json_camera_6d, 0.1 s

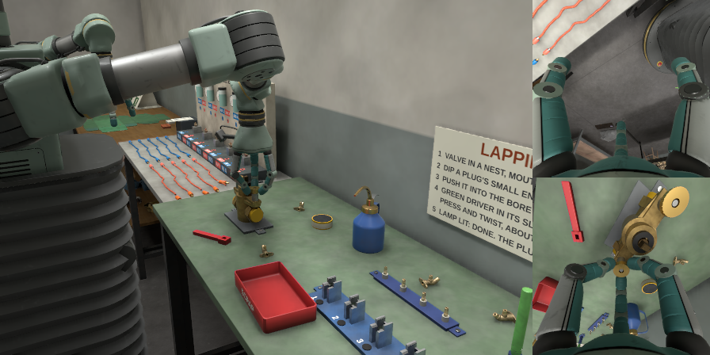R -28 22 1052, 3 95 32, 87 -18 45, 22, tips 0 -18 147, 16 9 147, -17 10 147. L -456 -176 1309, 2 95 32, 43 28 -86, 142, tips 0 82 147, 71 -41 147, -71 -41 147. Base. Camera 468, -3 -95 -32
{"right": {"position": [-0.028, 0.022, 1.052], "rotation": [-0.484, -0.269, 0.833, 0.875, -0.178, 0.451], "gripper": 0.022, "thumb": [0.000, -0.018, 0.147], "index": [0.016, 0.009, 0.147], "middle": [-0.017, 0.010, 0.147]}, "left": {"position": [-0.456, -0.176, 1.309], "rotation": [0.901, -0.159, 0.403, 0.432, 0.280, -0.857], "gripper": 0.142, "thumb": [0.000, 0.082, 0.147], "index": [0.071, -0.041, 0.147], "middle": [-0.071, -0.041, 0.147]}, "base": [0.000, 0.000, 0.000]}

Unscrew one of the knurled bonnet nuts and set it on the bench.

{"right": {"position": [-0.028, 0.016, 1.049], "rotation": [-0.034, -0.319, 0.947, 0.999, -0.034, 0.024], "gripper": 0.026, "thumb": [0.000, -0.020, 0.146], "index": [0.018, 0.010, 0.146], "middle": [-0.018, 0.010, 0.146]}, "left": {"position": [-0.456, -0.176, 1.309], "rotation": [0.901, -0.159, 0.403, 0.432, 0.281, -0.857], "gripper": 0.142, "thumb": [0.000, 0.082, 0.147], "index": [0.071, -0.041, 0.147], "middle": [-0.071, -0.041, 0.147]}, "base": [0.000, 0.000, 0.000]}
